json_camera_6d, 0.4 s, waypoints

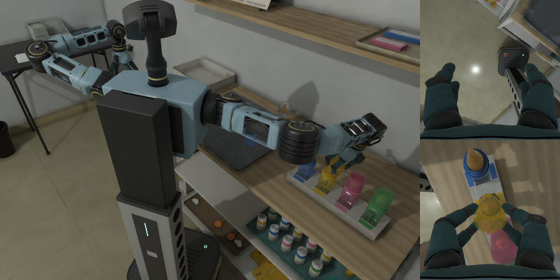R 463 91 1042, -10 59 80, 93 -23 29, 37, tips 19 -26 130, 19 27 131, -19 27 131, -19 -26 131. L -392 -288 1329, 0 78 62, 94 21 -27, 112, tips 19 66 131, 19 -66 131, -19 -66 131, -19 66 131. Base. Camera 893, 0 -78 -62
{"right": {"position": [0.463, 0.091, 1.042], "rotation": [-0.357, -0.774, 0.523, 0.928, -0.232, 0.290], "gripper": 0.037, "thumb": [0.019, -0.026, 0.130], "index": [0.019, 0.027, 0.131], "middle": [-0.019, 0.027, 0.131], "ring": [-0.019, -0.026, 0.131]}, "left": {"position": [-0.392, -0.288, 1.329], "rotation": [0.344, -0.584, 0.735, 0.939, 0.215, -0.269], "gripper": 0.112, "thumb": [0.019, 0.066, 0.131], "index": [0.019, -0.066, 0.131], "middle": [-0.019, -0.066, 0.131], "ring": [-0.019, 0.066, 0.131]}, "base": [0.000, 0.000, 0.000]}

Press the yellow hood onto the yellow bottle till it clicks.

{"right": {"position": [0.460, 0.087, 1.049], "rotation": [-0.357, -0.773, 0.525, 0.928, -0.232, 0.290], "gripper": 0.022, "thumb": [0.019, -0.002, 0.122], "index": [0.019, -0.012, 0.112], "middle": [-0.019, -0.011, 0.112], "ring": [-0.019, 0.011, 0.113]}, "left": {"position": [-0.392, -0.288, 1.329], "rotation": [0.344, -0.583, 0.736, 0.939, 0.214, -0.269], "gripper": 0.112, "thumb": [0.019, 0.066, 0.131], "index": [0.019, -0.066, 0.131], "middle": [-0.019, -0.066, 0.131], "ring": [-0.019, 0.066, 0.131]}, "base": [0.000, 0.000, 0.000]}
